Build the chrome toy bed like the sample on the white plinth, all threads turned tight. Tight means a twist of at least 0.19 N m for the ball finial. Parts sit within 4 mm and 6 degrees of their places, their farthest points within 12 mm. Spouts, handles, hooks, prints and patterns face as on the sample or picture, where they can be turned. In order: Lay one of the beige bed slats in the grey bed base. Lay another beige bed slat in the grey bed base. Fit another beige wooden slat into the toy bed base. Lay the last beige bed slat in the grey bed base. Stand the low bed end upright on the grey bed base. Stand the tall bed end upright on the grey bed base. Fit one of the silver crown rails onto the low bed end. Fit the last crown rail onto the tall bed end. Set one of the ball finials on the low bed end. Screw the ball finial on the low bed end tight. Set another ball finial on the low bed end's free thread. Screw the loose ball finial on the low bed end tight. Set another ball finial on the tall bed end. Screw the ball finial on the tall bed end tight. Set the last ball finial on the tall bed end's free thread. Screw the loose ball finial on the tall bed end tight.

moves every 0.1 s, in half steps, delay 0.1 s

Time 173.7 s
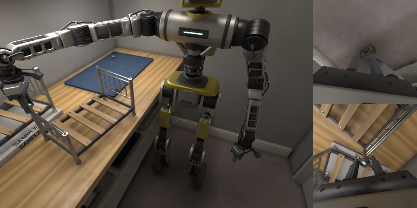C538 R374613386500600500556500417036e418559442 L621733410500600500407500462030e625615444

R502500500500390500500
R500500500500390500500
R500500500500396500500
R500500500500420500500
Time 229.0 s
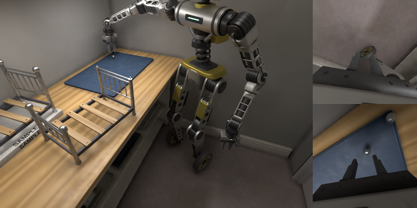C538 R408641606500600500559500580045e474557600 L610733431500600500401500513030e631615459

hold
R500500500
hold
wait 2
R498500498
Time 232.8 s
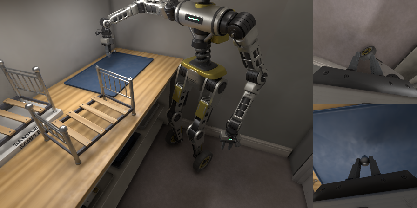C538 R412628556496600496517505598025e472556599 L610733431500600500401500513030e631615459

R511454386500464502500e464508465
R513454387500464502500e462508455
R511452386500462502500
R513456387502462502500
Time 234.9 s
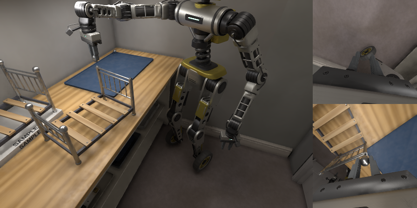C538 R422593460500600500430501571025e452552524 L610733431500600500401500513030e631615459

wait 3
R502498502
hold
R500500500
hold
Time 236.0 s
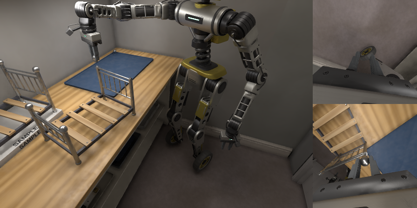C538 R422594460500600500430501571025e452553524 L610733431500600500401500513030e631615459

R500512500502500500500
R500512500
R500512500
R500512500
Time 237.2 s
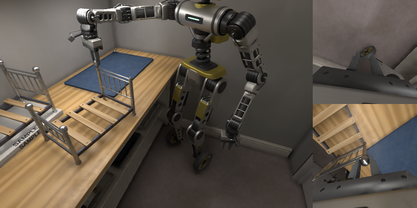C538 R422599460500600501430499571025e452555524 L610733431500600500401500513030e631615459

R500500500
hold
R500500500500500500500
hold
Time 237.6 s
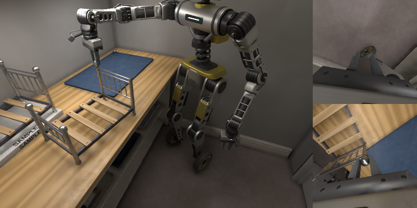C538 R422599460499600501430499571025e452555524 L610733431500600500401500513030e631615459

hold
hold
R500502500498546500500
R500502500498592500500
R500502500498608500500
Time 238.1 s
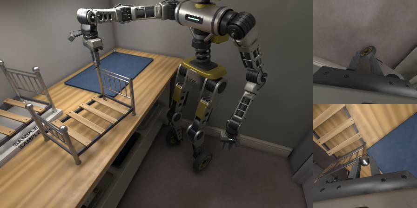C538 R422599460499600501449499586025e452555525 L610733431500600500401500513030e631615459

R498502498498610500500
R498502498498610500500
R498504498498610500500
R500504500498612500500
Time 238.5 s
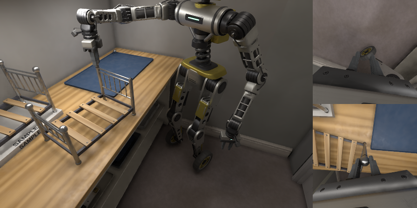C538 R422599460500600501528499596025e452556524 L610733431500600500401500513030e631615459

R500504500498612500500
R500504500498610500500
R498504498500610500500
R498504498500610500500
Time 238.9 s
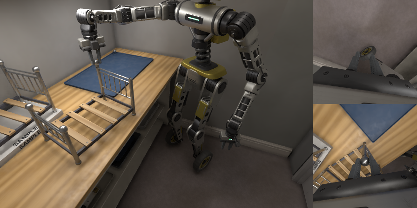C538 R422599460501600500590499543025e452557524 L610733431500600500401500513030e631615459

R500504500500606502500
R500504500500580502500
R500502500500552502500
R500502500500538502500
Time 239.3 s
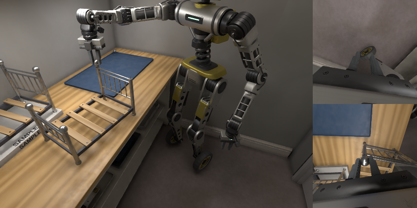C538 R422599460501600500597499477025e452558524 L610733431500600500401500513030e631615459

R500502500500536502500
R498502500500536500500
R498502500500540500500
R500502500502566502500e503514496
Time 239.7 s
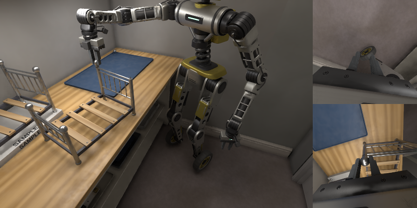C538 R422599460501600499587499451025e452558524 L610733431500600500401500513030e631615459

R500504500500596502500
R500504500502608500500
R500504500502604500500
R500504500502580500500
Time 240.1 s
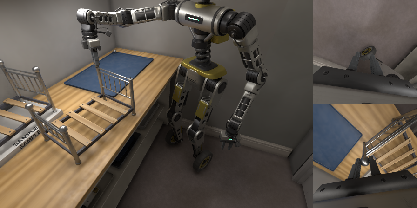C538 R422599460500600499535499406025e452561523 L610733431500600500401500513030e631615459

R500504500500552500500
R500504500500540500500
R500502500502536500500
R500502500502536500500
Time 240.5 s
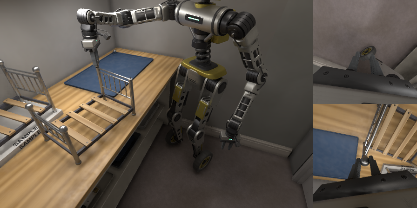C538 R422599460500600499494499400025e453561523 L610733431500600500401500513030e631615459

R500502500500542500500
R500504500500566500500
R500504500500594500500
R500504500500608500500
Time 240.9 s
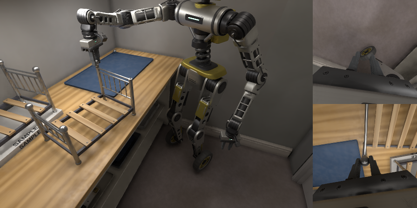C538 R422600460500600499453499412025e453562523 L610733431500600500401500513030e631615459

R500504500500610500500
R500504500500610498500
R500504500500602498500
R500504500500564498500
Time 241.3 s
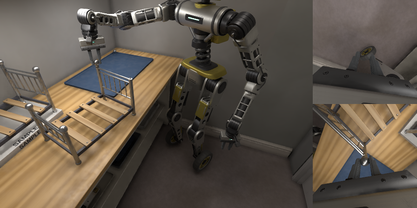C538 R422600460499600500403499474025e453564522 L610733431500600500401500513030e631615459

R500504500500524500500
hold
hold
R500500500500500500500
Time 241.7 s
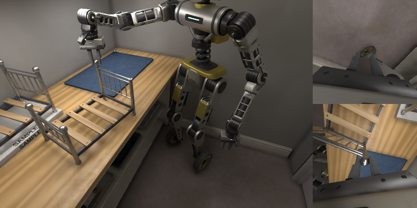C538 R422600460499600500400499494025e453564522 L610733431500600500401500513030e631615459

hold
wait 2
R500502500500452498511
R500502500500406498500
R500502500500390500500
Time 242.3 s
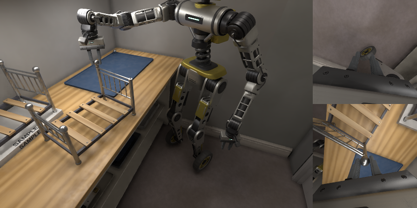C538 R422600460500600500408500460036e453563523 L610733431500600500401500513030e631615459

R500500500500396500500
R500500500500420500500
R498500500500448500500
R500500500500462500500
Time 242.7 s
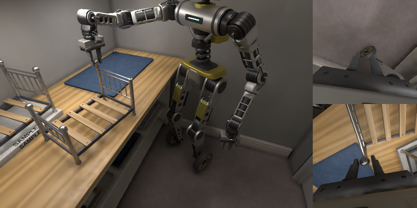C538 R422600460500600500447500415036e453562523 L610733431500600500401500513030e631615459

R500500500500464500500
R500500500500464500500
R500500500500464500500
R500500500500464500500
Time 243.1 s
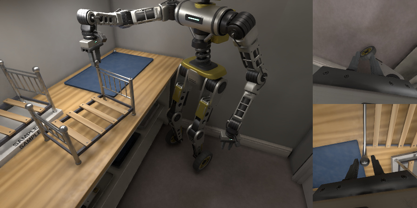C538 R422600460500600500473500404036e452561523 L610733431500600500401500513030e631615459

R500500500500464500500
R500500500500464500500
R500500500500464500500
R500500500500464500500
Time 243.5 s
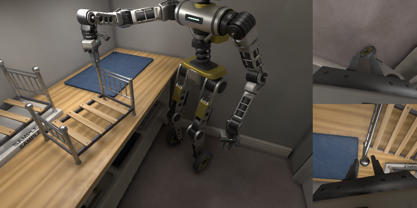C538 R422600460500600500500500400036e452560524 L610733431500600500401500513030e631615459

R500500500500460500500
R500498500500434500500
R500498500500406500500
R500500500500394500500
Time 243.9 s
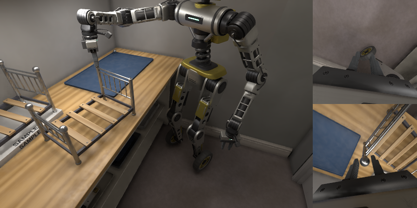C538 R422600460500600500548500412036e452559524 L610733431500600500401500513030e631615459

R500502500500390500500
R500500500500390500500
R500498500500390500500
R500500500500390500500
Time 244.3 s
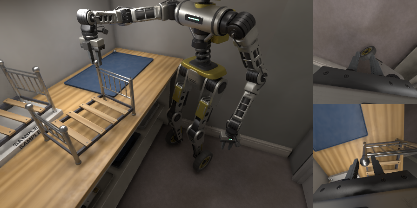C538 R422600460500600500597500476036e452558524 L610733431500600500401500513030e631615459

R500500500500390500500
R500500500500390500500
R500500500500390500500
R500500500500390500500
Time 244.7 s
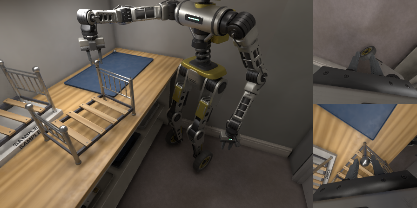C538 R422600460500600500583500556036e452557525 L610733431500600500401500513030e631615459

R500500500500390500500
R500500500500390500500
R500500500500390500500
R500500500500390500500
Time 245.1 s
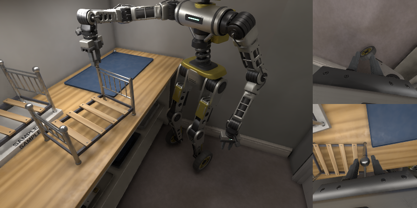C538 R422600460500600500515500599036e452555525 L610733431500600500401500513030e631615459

R500500500500390500500
R500500500502390500500
R500498502502396500482
R500498500500434500500
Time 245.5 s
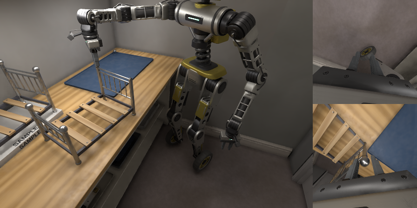C538 R422600460500600501438499579026e452554525 L610733431500600500401500513030e631615459

R500500500500482500500
R500500500500540500500
R500502500500588500500
R500502500498608500490e500512500
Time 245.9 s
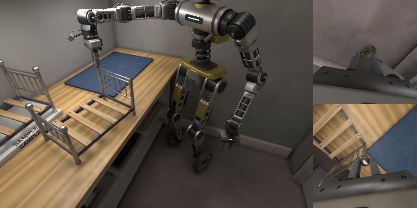C538 R422600460500600501458499591026e452555525 L610733431500600500401500513030e631615459

R500502500498610500500
R500502500500610500500
R500502500500610500500
R500502500500610500500
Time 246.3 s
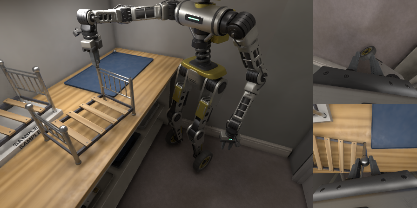C538 R422600460500600500538499592025e452556525 L610733431500600500401500513030e631615459

R500502500500610500500
R500502500500610500500
R500502500500606500500
R500502500500580500500
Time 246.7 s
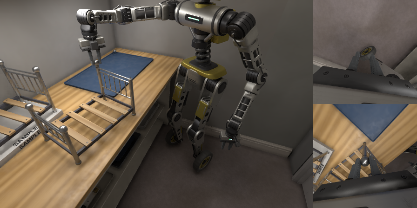C538 R422600460501600500594499535025e452557524 L610733431500600500401500513030e631615459

R500502500500552500500
R500502500500540500500
R500502500500536500500
R500502500500536500500
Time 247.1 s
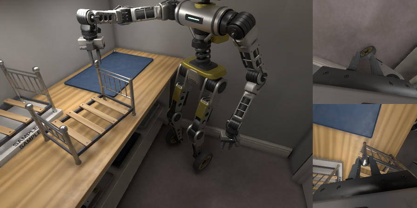C538 R422600460501600500600499501025e452557524 L610733431500600500401500513030e631615459

R500502500500542500500
R500502500500566500500
R500502500500594500500
R498502500500608500500
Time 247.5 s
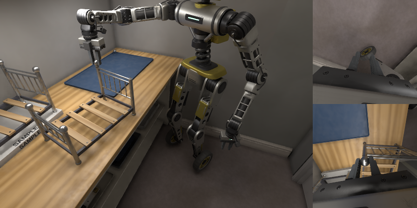C538 R422600460501600499588499453025e452558525 L610733431500600500401500513030e631615459

R498502500500610500500e501510494
R500502500500610500500
R500502500500612500500
R500502500500612500500
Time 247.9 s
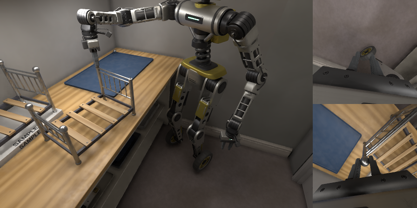C538 R422600460500600499524499403025e452560524 L610733431500600500401500513030e631615459

R498502500500610500500
R500502500500610500500
R500502500500610500500
R500502500500610500500
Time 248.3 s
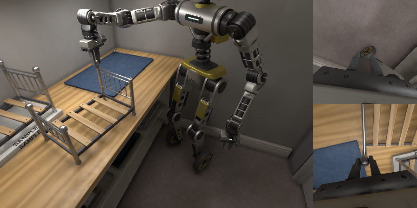C538 R422600460500600499444499417025e452561524 L610733431500600500401500513030e631615459

R500502500500610500500
R500502500500612500500
R500502500500604498500e505516491
R500502500500564498500
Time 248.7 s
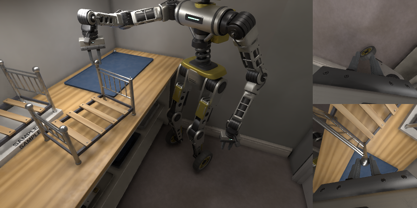C538 R422600460499600500401499484025e453563523 L610733431500600500401500513030e631615459

R500502500500522500500
hold
hold
R500502500500454500511
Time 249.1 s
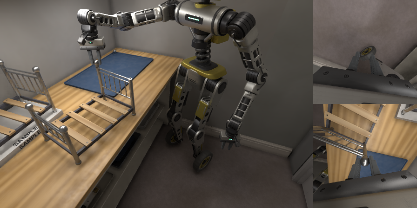C538 R422600460499600500400499494025e453564522 L610733431500600500401500513030e631615459

R500502500500408500500
R498500500500390500500
R500498500500388500500
R500498498500390500500
